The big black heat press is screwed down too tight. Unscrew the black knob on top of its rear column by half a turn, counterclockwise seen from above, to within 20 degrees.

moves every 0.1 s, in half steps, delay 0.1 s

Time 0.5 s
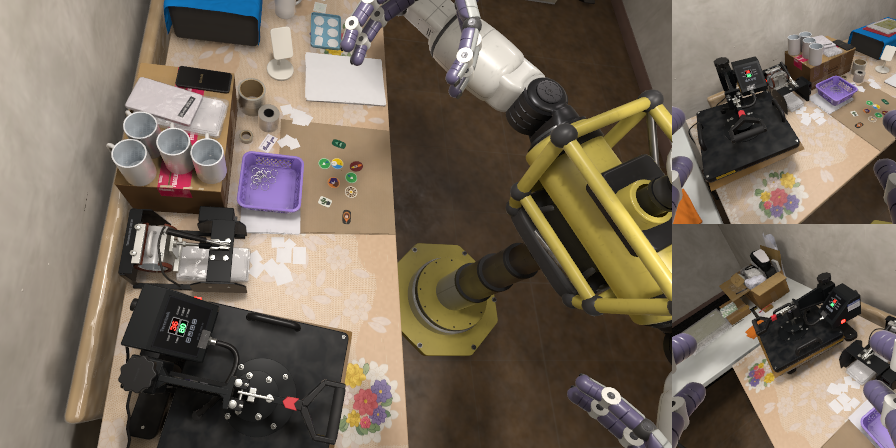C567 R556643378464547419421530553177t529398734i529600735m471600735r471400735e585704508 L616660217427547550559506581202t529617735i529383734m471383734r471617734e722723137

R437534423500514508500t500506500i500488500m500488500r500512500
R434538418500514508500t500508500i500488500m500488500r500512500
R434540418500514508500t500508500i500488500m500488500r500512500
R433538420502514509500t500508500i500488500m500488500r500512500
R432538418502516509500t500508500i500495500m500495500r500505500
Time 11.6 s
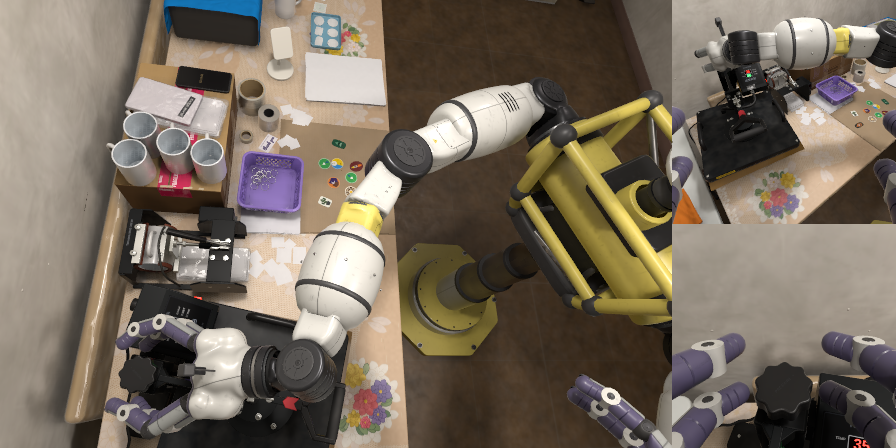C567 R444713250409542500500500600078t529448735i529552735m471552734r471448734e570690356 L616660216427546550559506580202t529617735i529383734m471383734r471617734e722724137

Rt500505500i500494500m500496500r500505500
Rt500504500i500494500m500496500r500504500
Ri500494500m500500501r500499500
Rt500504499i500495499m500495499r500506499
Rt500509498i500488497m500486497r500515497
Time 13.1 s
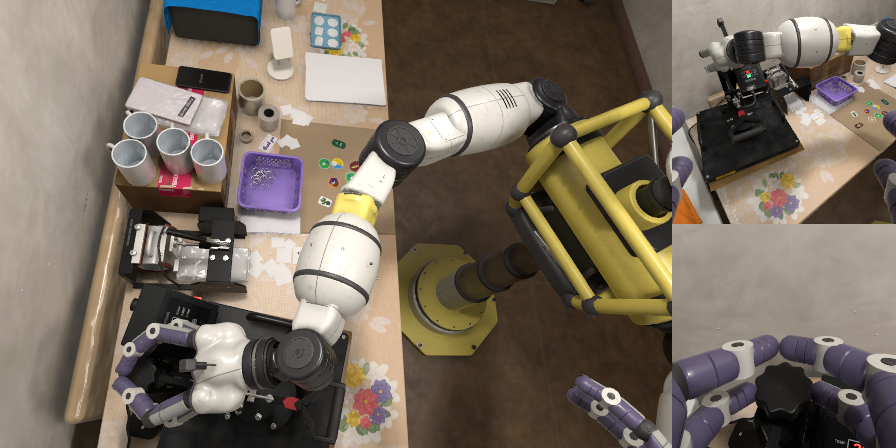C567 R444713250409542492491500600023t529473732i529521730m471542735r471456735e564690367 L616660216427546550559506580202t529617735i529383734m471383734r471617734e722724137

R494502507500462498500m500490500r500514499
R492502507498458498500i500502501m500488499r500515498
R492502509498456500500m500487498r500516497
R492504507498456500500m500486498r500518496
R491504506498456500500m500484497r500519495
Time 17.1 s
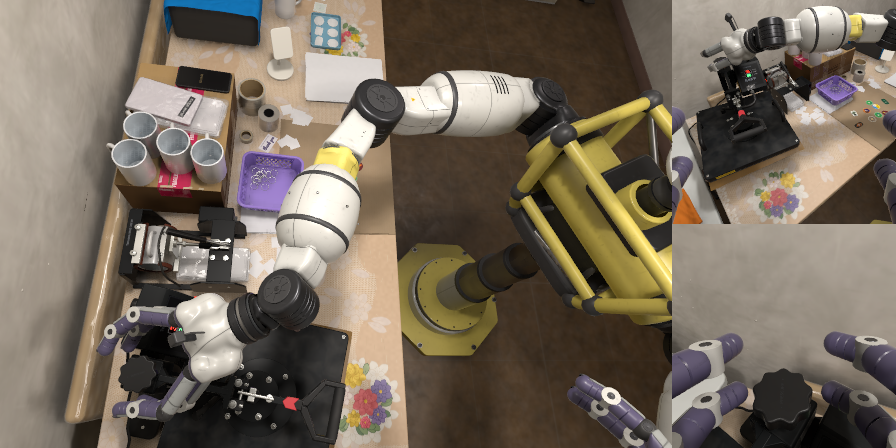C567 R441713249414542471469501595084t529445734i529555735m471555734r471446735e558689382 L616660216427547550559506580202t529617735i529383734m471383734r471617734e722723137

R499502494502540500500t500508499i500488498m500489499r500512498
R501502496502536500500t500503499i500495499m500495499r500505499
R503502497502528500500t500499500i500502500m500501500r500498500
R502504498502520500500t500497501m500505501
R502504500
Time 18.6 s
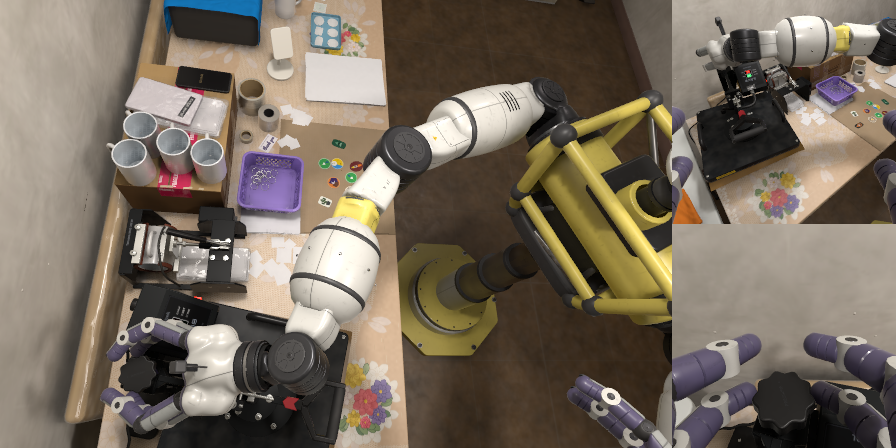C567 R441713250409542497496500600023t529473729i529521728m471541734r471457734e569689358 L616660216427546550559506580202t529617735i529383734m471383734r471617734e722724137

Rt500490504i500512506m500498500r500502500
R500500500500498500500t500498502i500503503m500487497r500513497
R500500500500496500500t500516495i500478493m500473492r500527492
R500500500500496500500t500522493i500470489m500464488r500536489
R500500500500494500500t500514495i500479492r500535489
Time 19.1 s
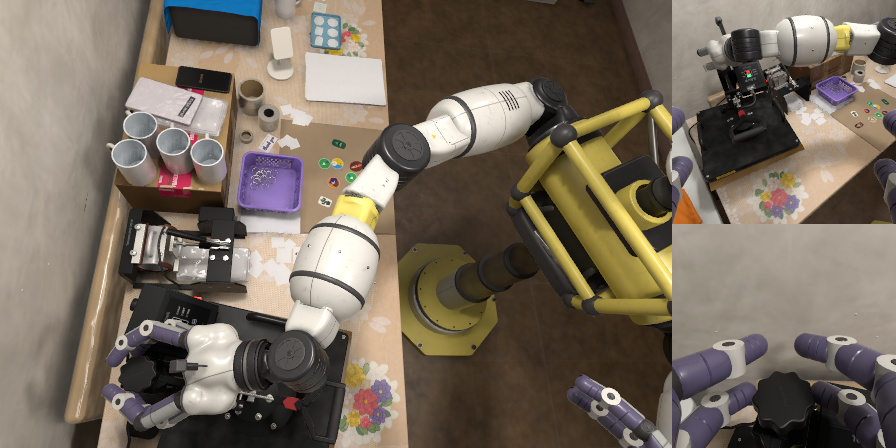C567 R441713250409542495495500600008t529479729i529513727m471541734r471457734e568689359 L616660216427546550559506580202t529617735i529383734m471383734r471617734e722724137

R500500500500490500500t500485506i500523508m500494501r500509501
R500500502500482498500m500493501r500510500
R500500502500474498500m500491501r500512500
R497502503500468498500t500496501m500489499r500514498
R500502502500462500500m500488498r500515497
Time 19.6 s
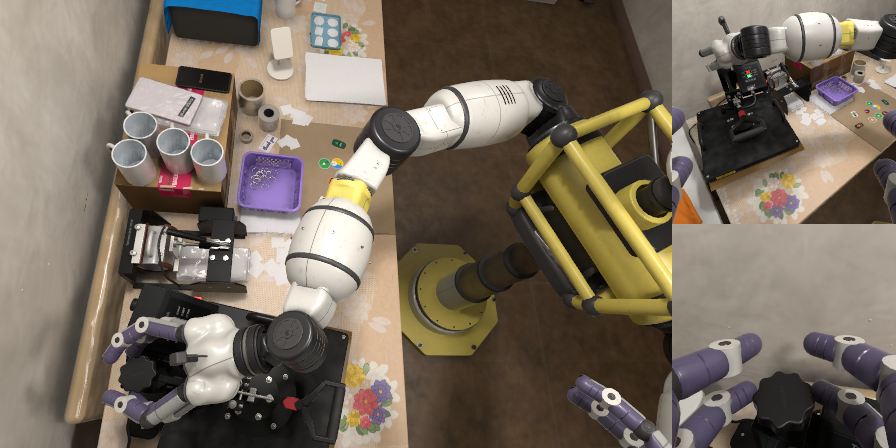C567 R441713249411542481479499598044t529465735i529535734m471542736r471456737e561689373 L616660216427546550559506580202t529617735i529383734m471383734r471617734e722724137

R500504502500458500500m500486498r500517496
R499504504498458498500m500485497r500518495
R497504503498458498500m500483497r500519495
R497504503500458498500m500482496r500521494
R499504504500456498500m500481496r500522494
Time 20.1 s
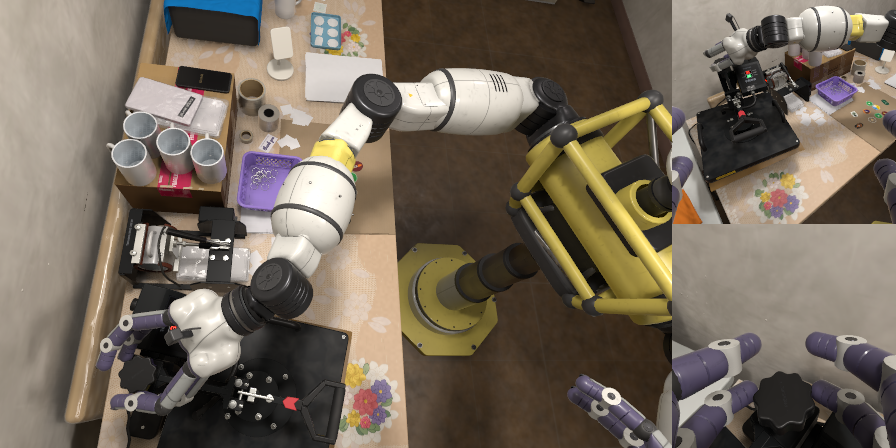C567 R441713248423542453448499585045t529465735i529535735m471542736r471457737e554691395 L616660216427546550559506580202t529617735i529383734m471383734r471617734e722724137

R499504504498456498500m500479495r500523493
R499504504498458498500m500478494r500524492
R499504504500458498500m500477494r500525492
R499504504500460500500m500475493r500527491
R497502505498462500500m500474493r500528491
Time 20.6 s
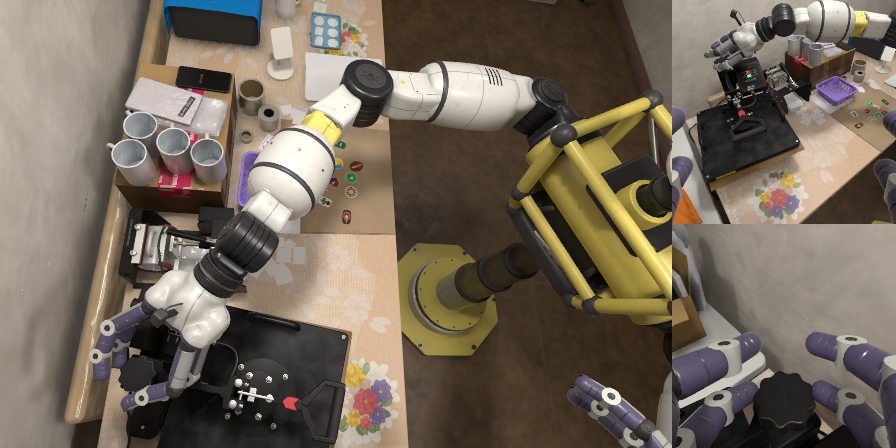C567 R442713247444543429421499561045t529465735i529535735m471543736r471458736e552696405 L616660216427546550559506581202t529617735i529383734m471383734r471617734e722724137

R497502505498466498500m500473492r500528490
R499502504498472500500m500471492r500530490
R499502504498478500500m500471491r500531489
Rm500469491r500532489
Rm500468490r500533488
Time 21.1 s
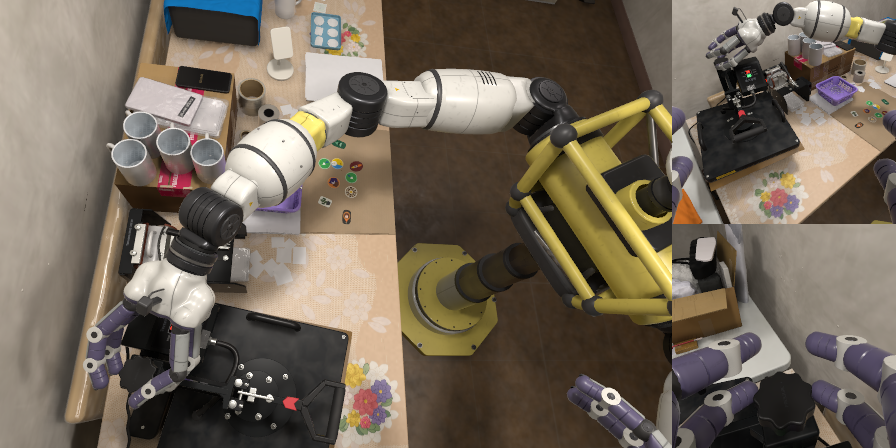C567 R442713247461542418410500543045t529465735i529535735m471542736r471458736e552703402 L616660216427546550559506580202t529617735i529383734m471383734r471617734e722724137

R502502502500498500500m500467490r500535488
Rm500466489r500536487
Rm500465488r500537486
Rt500492500i500508500m500472490r500530488
Rt500484500i500516500m500481491r500521489
R501500504m500483491r500519489
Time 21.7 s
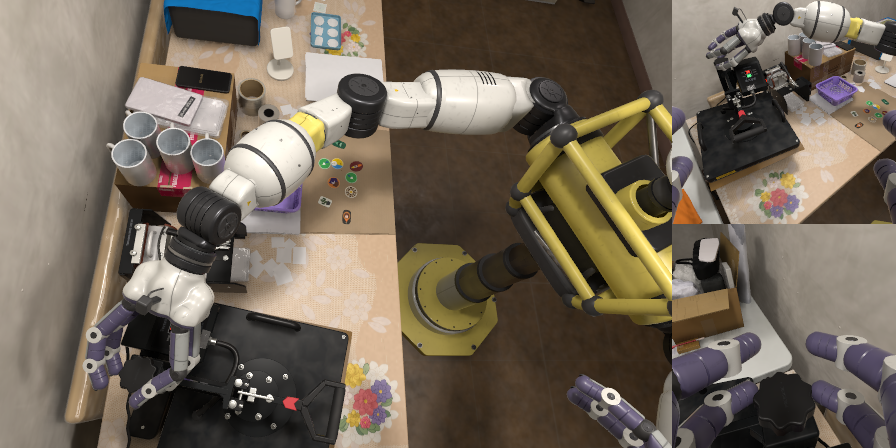C567 R442713247461542418410499543054t529460735i529539735m471542735r471458735e552703402 L616660216427546550559506580202t529617735i529383734m471383734r471617734e722724137

Rm500484493r500517491
Rm500485494r500515493
R502498509m500487496r500513495
R504496511t500495500i500506500m500494497r500506496
R506486518t500483500i500517500m500509500r500491499
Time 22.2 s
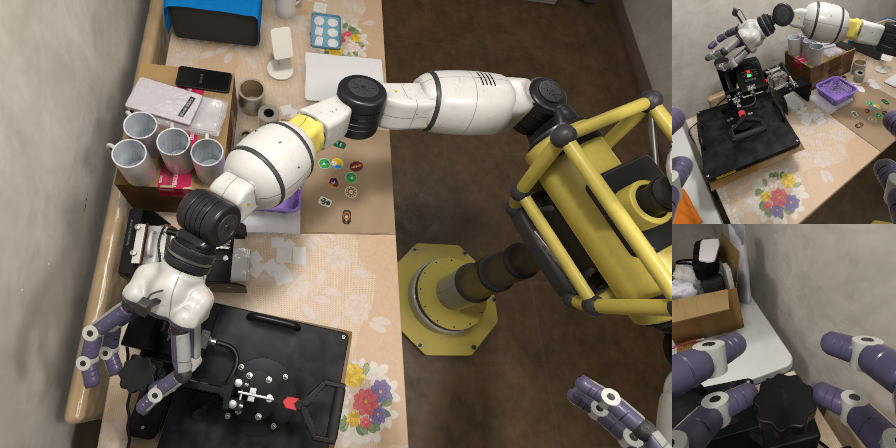C567 R442714246461541418410499543077t529449735i529551735m471543732r471458732e552704402 L616660216427546550559506580202t529617735i529383734m471383734r471617734e722724137

R511472527t500472500i500528500m500526501r500473501
R519458535t500470500i500530500m500538502r500465502
R529454539m500534502r500465503
R538450543m500520501r500478502 L500500500
R543448548502498498500
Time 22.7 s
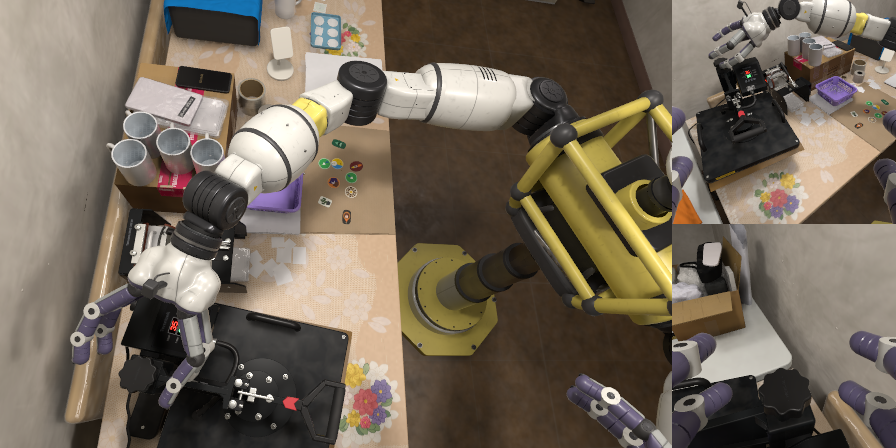C567 R447705254461541418410499543147t529413735i529586735m471583734r471418734e551699415 L616660216427546550559506580202t529617735i529383734m471383734r471617734e722724137

R549450549
R551452550m500501500 L500500500
R553458550
R551460550
R541468539
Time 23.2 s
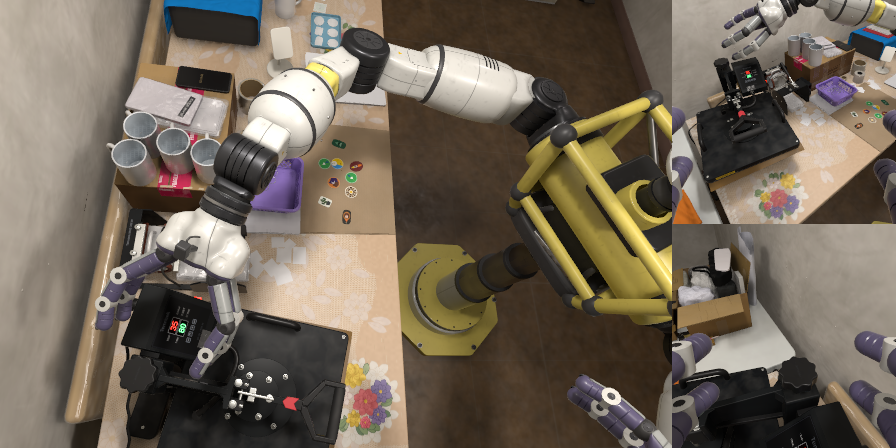C567 R460692267460542418410499544149t529412735i529587735m471587735r471413735e552693434 L616660216427546551559506580202t529617735i529383734m471383734r471617734e722724137

R531480527e507488536
R516490512e504490517
hold
hold
hold
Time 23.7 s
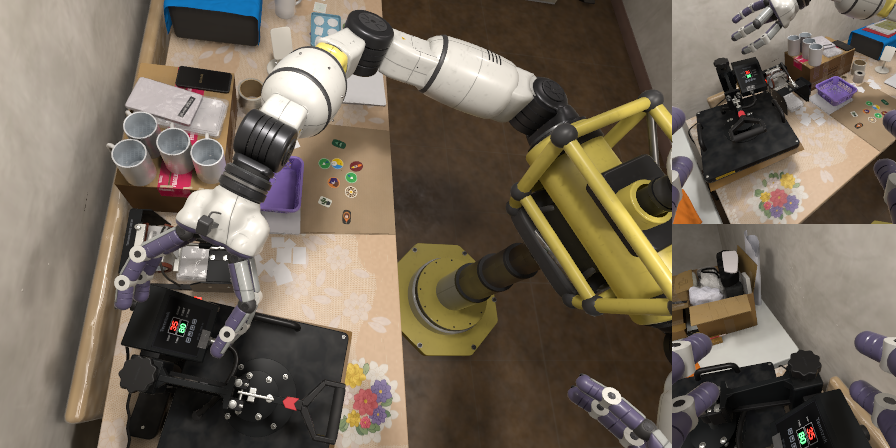C567 R466688272461542418410500543149t529412735i529587735m471587735r471412735e553691438 L616660216427546550559506580202t529617735i529383734m471383734r471617734e722724137

L500500500
hold
hold
hold
hold
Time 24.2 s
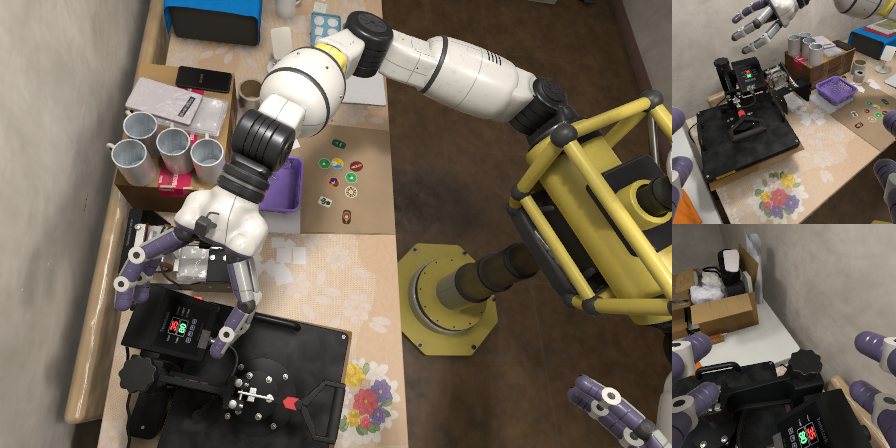C567 R466688272462542418409500542149t529412735i529587735m471587735r471412735e553691438 L616660216427546550559506580202t529617735i529383734m471383734r471617734e722724137

L500500500
hold
hold
hold
hold
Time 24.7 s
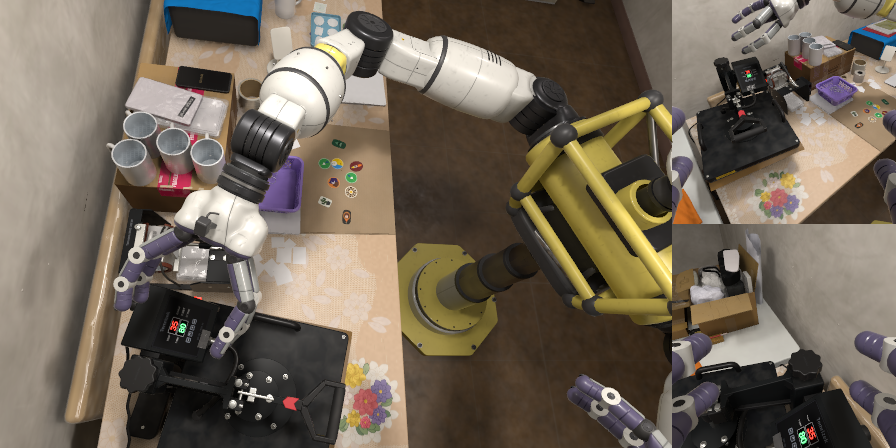C567 R466688272462542418409500542149t529412735i529587735m471587735r471412735e553691438 L616660216427546550559506580202t529617735i529383734m471383734r471617734e722724137

done
